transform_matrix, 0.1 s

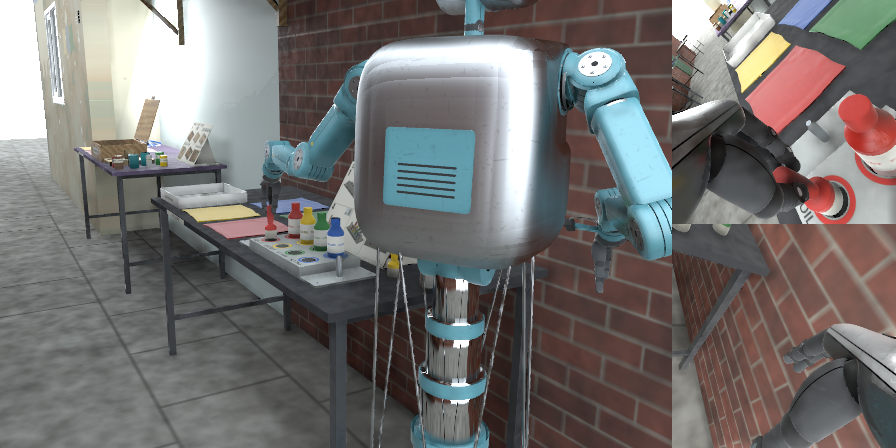R 250 -240 100, 0 0 -100, 98 18 0, 96, tips 15 -12 123, 21 106 124, 4 106 125. L 320 776 138, 0 0 -100, -49 -87 1, 13, tips 15 -29 124, 21 -56 125, 3 -58 125. Base. Camera -1187 -489 532, 81 54 -22, 56 -83 0
right matrix: -0.175 0.985 0.000 0.250 0.984 0.175 -0.004 -0.240 -0.004 -0.001 -1.000 0.100; gripper: 0.096; thumb: 0.015 -0.012 0.123; index: 0.021 0.106 0.124; middle: 0.004 0.106 0.125
left matrix: 0.874 -0.486 -0.003 0.320 -0.486 -0.874 -0.004 0.776 -0.001 0.006 -1.000 0.138; gripper: 0.013; thumb: 0.015 -0.029 0.124; index: 0.021 -0.056 0.125; middle: 0.003 -0.058 0.125
base: 0.000 0.000 0.000

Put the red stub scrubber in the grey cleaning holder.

left matrix: 0.874 -0.486 -0.003 0.321 -0.486 -0.874 -0.003 0.776 -0.001 0.004 -1.000 0.133; gripper: 0.000; thumb: 0.015 -0.040 0.121; index: 0.021 -0.052 0.124; middle: 0.004 -0.050 0.121
